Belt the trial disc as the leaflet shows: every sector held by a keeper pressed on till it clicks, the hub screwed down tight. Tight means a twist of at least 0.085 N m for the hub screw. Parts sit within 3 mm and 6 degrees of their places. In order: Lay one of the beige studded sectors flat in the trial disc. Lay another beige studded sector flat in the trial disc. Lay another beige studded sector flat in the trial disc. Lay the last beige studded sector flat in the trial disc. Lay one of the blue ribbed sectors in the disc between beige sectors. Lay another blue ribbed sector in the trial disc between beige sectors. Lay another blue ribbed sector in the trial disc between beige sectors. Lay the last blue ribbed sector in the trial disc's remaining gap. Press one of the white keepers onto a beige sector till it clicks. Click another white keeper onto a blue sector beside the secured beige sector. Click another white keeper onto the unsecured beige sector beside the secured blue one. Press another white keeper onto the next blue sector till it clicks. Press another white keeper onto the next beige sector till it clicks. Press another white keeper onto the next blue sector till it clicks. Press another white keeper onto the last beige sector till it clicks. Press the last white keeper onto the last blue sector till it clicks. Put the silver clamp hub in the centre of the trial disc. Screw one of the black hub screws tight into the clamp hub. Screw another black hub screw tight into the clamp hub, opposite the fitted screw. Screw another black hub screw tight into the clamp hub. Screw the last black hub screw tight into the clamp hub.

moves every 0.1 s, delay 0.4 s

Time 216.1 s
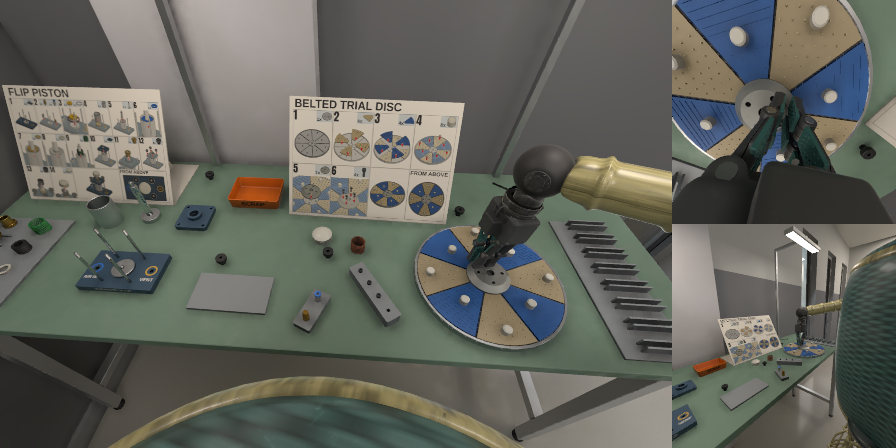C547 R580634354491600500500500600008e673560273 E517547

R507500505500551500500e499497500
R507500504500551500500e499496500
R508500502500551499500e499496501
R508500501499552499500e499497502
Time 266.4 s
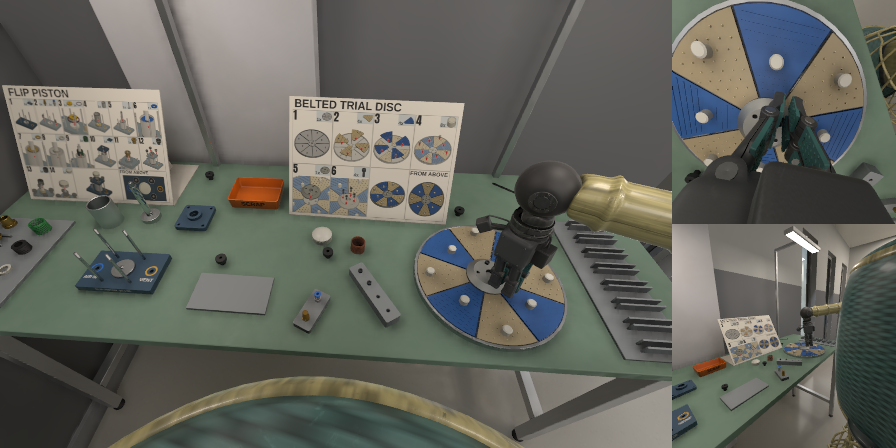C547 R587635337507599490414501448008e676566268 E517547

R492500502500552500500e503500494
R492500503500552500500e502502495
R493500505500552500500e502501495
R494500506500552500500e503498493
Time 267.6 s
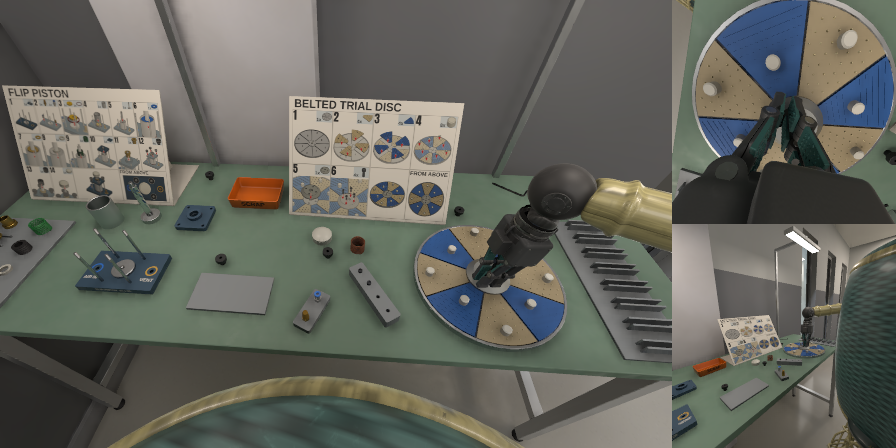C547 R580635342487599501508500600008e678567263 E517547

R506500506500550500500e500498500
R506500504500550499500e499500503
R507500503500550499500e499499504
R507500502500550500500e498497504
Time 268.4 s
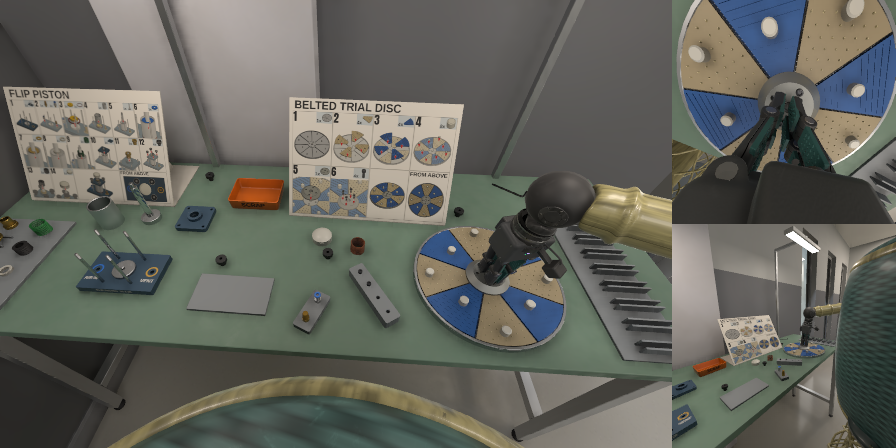C547 R584635346499599513600501500008e678566263 E517547

R505500495500551500500e498499506
R504500494500550500500e497499507
R503500495500544500500e498502505
R502500496500534500500
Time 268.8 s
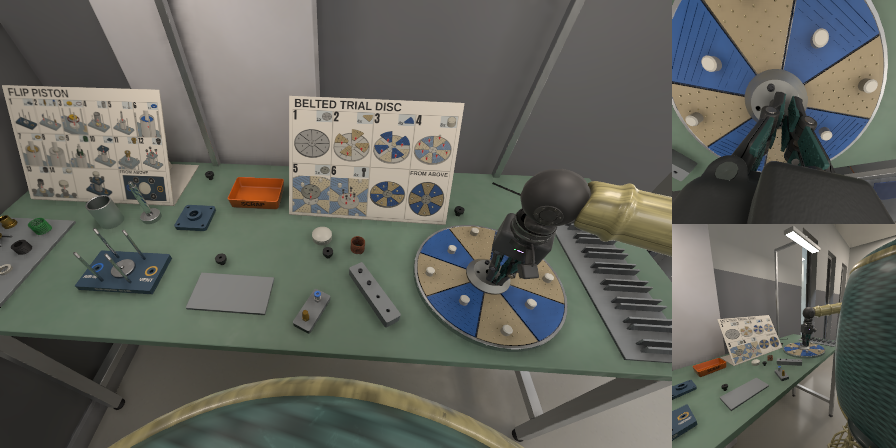C547 R587635344508599510574501432008e677566265 E517547

R501500498500519500500
R500500500500507499500
hold
R500500501500500500500
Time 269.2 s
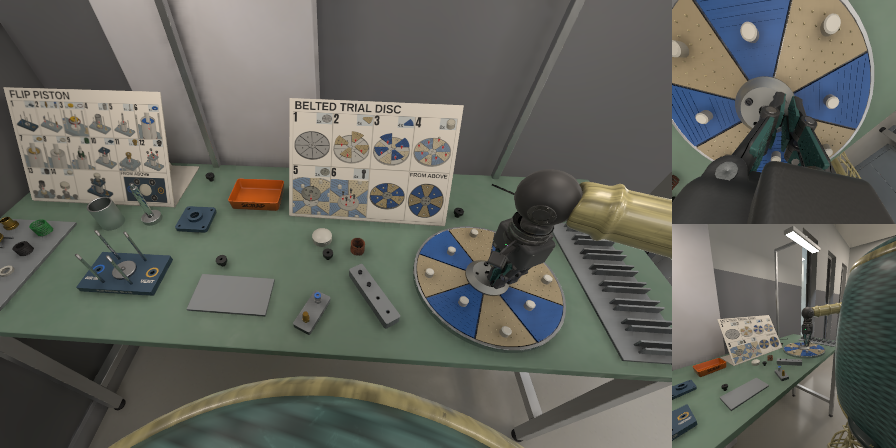C547 R589636342512599504518501402008e676566267 E517547

R500500501500499500514
R500499501500498500508
R499499501500494500500
R498499502500483500500
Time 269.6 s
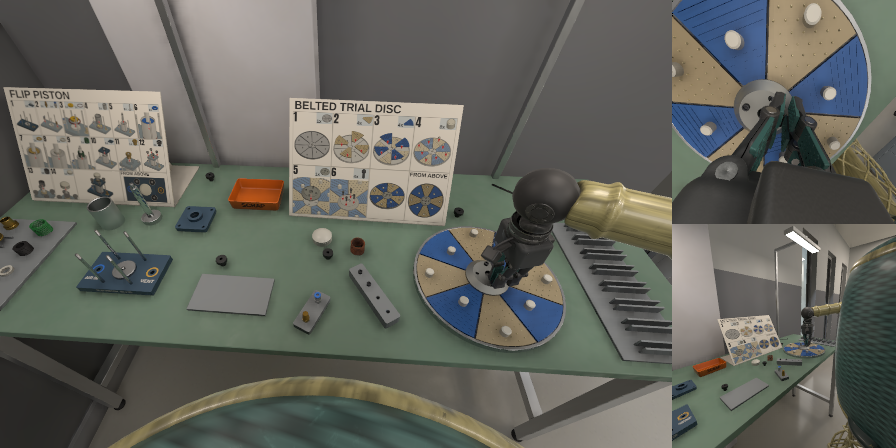C547 R589636342513599502512501401008e676566267 E517547

R498499504500470500500e501502497
R497500506500458500500e502503495
R495500506500451500500e502501495
R494500505500450500500e502499494
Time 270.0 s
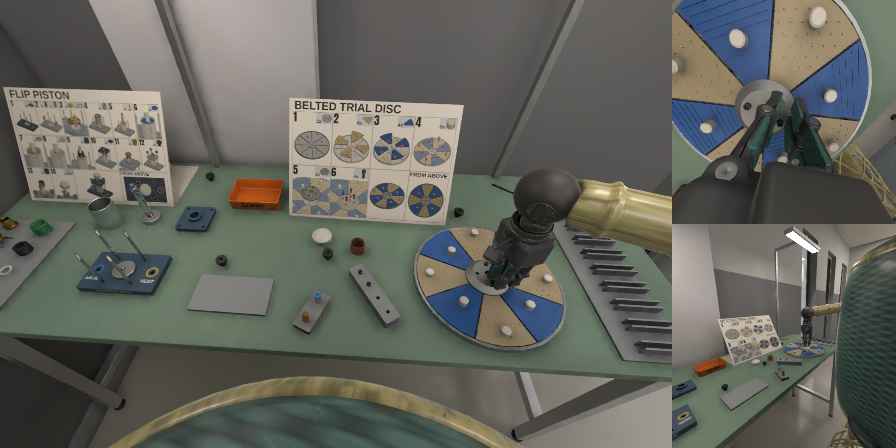C547 R589635343512599505530501405016e676565267 E517547

R493500504500450500500e503501493
R493500503500450500500e503503493
R493499502500450501500e502501494
R492500500500450500500e502502495
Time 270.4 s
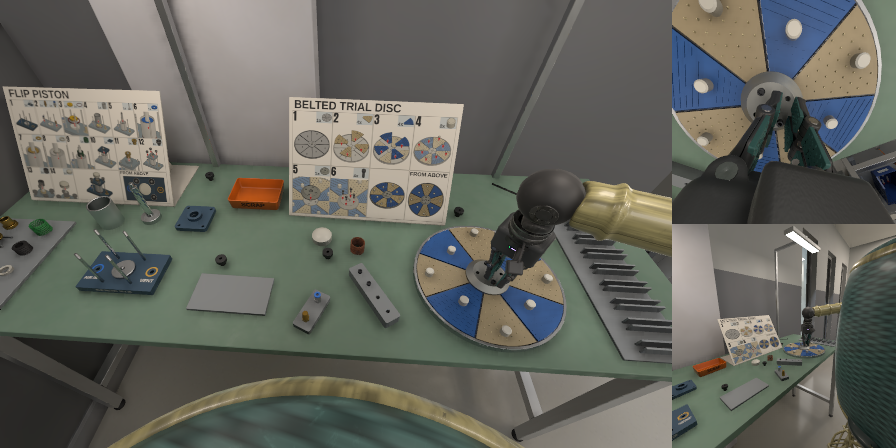C547 R587635345507599511585500447016e677565265 E517547

R491500499501450500500e501501496
R492500498500450500500e501500497
R494499496500450500500e500502498
R494500495500450501500e501502497
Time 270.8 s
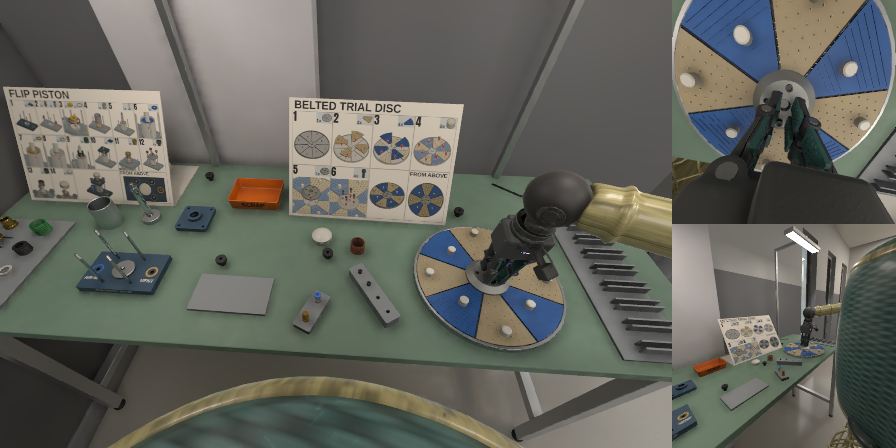C547 R584635346499599513600500509016e677567263 E517547

R494500494500450501500e501502498
R496500494500451500500e500502501
R497500493500450500500e499502503
R499500493500450500500e500501502
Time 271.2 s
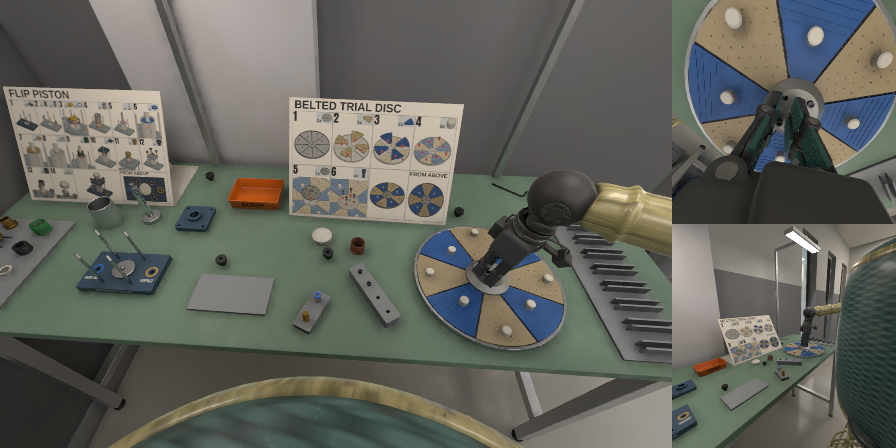C547 R581635344490599509567500575016e678567262 E517547

R500500492500450500500e499502504
R501499492500450500500e499501504
R502500493500450500500e498501506
R504501494500449500500e497501507
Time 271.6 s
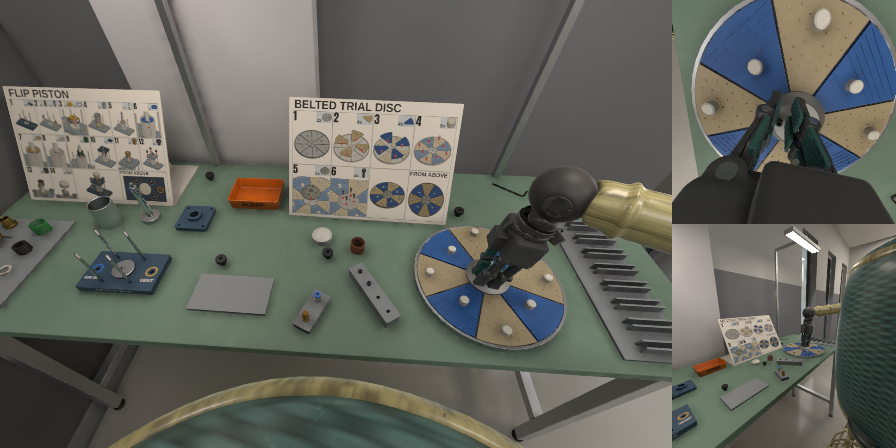C547 R580635341487599500499500600016e678567262 E517547

R505499495500448500500e498498506
R506500496500448500500e497500507
R507499497500448499500e499499505
R508500499500447499500e499499505
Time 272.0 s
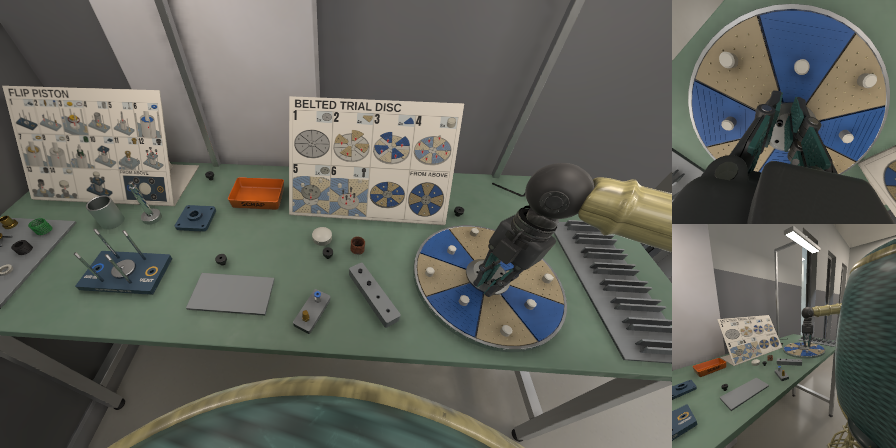C547 R581635338490599492431499573016e677568265 E517547

R508501500500446500500e497499506
R507500502500449500500e498497504
R505500502500456500500e499500503
R503499502500468500500
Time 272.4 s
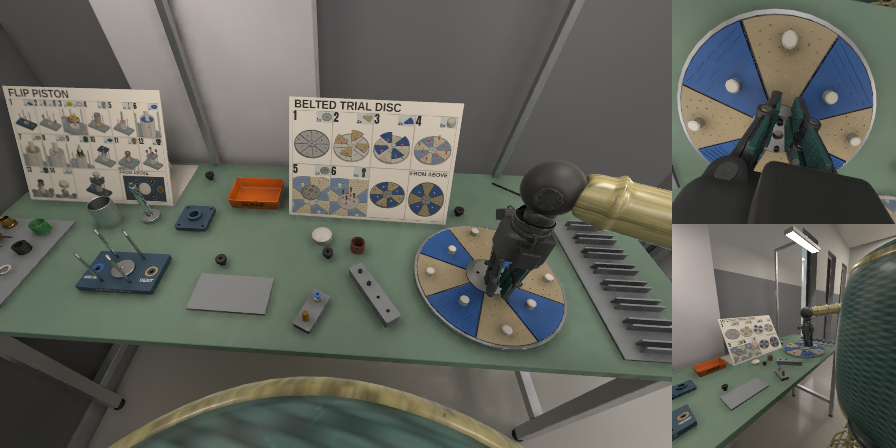C547 R584635337500599488400500503016e676567267 E517547

R502499501500484500500
hold
hold
R499500500500502499484
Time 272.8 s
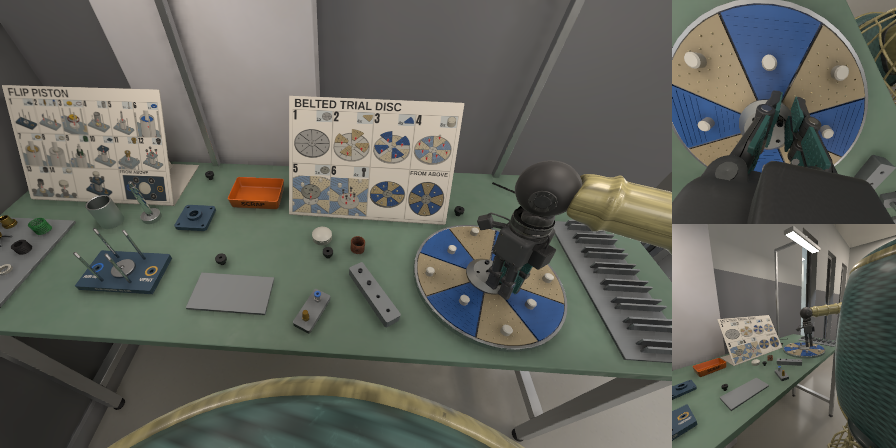C547 R587635338507599490418500443016e676567268 E517547

R499500500500505499500
R497500499500516500500
R496500499500529500500e501501498
R494500499500541500500e501503498
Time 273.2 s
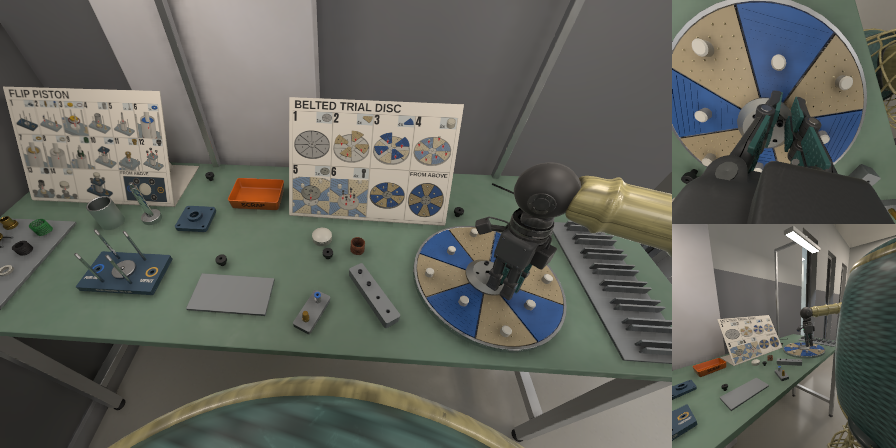C547 R587636338508599490420500440015e675567268 E517547

R492500499500549500500e503503495
R492500501500552500500e502501496
R491500502500553500500e502501495
R492500504501553500500e501501495
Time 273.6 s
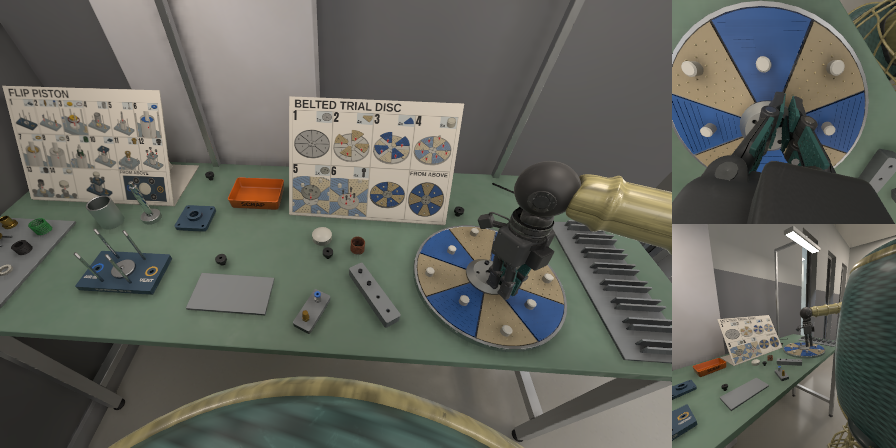C547 R585635337504599488403500475008e676567268 E517547

R493500505501553500500e503500492
R494500506500552500500e503500493
R495500507500552500500e503501493
R496500508500551500500e502500495
